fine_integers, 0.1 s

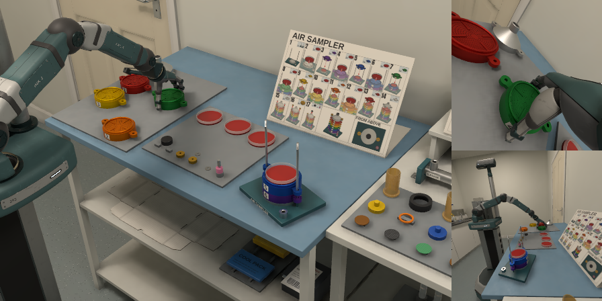R -29 722 24, 0 1 -100, -11 99 1, 96, tips 15 -9 124, 21 113 119, 4 111 122. Base. Camera 1337 -625 1085, -53 64 -56, 79 61 -6
-2876,72234,2416,-1673,31337,85,9600,1499,-852,12392,2132,11304,11933,370,11141,12193,0,0,0

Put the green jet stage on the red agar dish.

-2845,72174,2392,-1672,31337,90,9110,1491,186,12691,2088,10594,12291,371,10581,12396,-14,0,0
